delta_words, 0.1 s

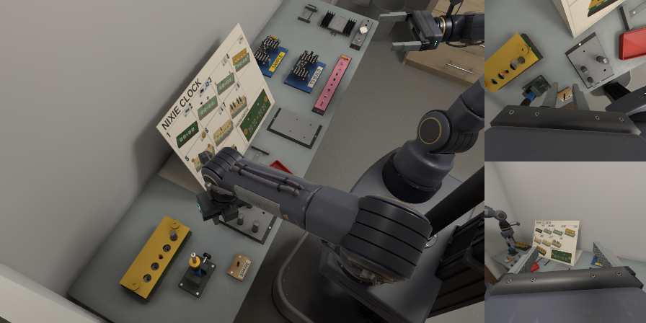R 432 649 813, -100 7 -6, -6 5 100, 110. L -2 822 341, -1 100 0, 91 1 41, 28. Camera 1759, 5 86 52, 100 -5 0

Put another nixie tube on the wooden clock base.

R right 0 tipaway 0 L right 51 away 9 ccw 22
